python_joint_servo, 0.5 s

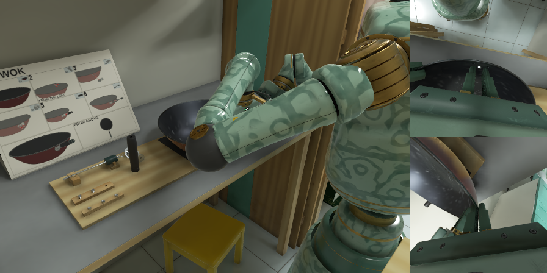R joints 20 4 -34 130 77 -120 -35, 362 37 99, 17 67 -72, -72 -42 -56, 5. L joints 64 38 -66 126 120 -135 -64, 378 143 84, -2 0 -100, 24 97 -1, 14. Torso joints 284. Base. Camera 24 830 537, 49 -71 -50, -82 -57 1
right.servo_j([0.356, 0.073, -0.595, 2.275, 1.337, -2.086, -0.610])
right.gripper.move(0.005)
left.servo_j([1.123, 0.660, -1.144, 2.199, 2.086, -2.360, -1.123])
left.gripper.move(0.014)
torso.move(0.284)
base.move(0.000, 0.000, 0.000)

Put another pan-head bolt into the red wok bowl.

right.servo_j([0.357, 0.072, -0.595, 2.272, 1.336, -2.086, -0.609])
right.gripper.move(0.000)
left.servo_j([1.259, 0.669, -1.128, 2.175, 2.222, -2.350, -1.116])
left.gripper.move(0.018)
